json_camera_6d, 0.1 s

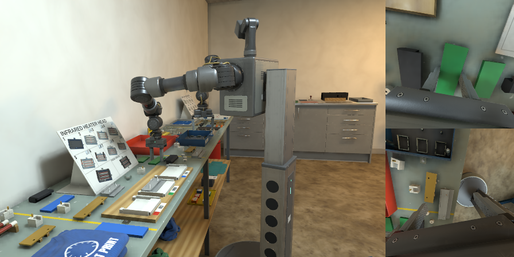R 65 -2 1700, 2 98 19, 99 -5 12, 110. L -203 174 1524, 2 98 19, -95 -4 32, 46. Base. Camera 461, -2 -98 -18
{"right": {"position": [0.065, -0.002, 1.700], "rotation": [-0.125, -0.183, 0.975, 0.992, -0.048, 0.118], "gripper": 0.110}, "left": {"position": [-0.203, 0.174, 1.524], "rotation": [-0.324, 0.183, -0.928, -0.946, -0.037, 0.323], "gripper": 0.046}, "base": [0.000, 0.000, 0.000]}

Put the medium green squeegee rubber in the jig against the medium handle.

{"right": {"position": [0.065, -0.002, 1.699], "rotation": [-0.125, -0.183, 0.975, 0.992, -0.048, 0.118], "gripper": 0.110}, "left": {"position": [-0.204, 0.156, 1.520], "rotation": [-0.316, 0.184, -0.931, -0.949, -0.035, 0.315], "gripper": 0.037}, "base": [0.000, 0.000, 0.000]}
